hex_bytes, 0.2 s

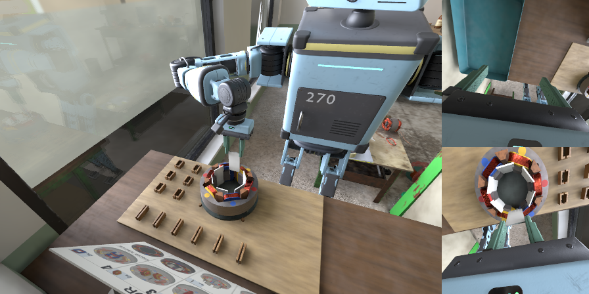R 23 442 526, -1 100 -3, -92 0 40, 39. L 556 246 102, 0 100 0, -92 0 39, 110. Base. Camera 1474, -3 63 78, 100 5 0

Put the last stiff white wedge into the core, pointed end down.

7F3808801800800800B97800800800800800800000800800800
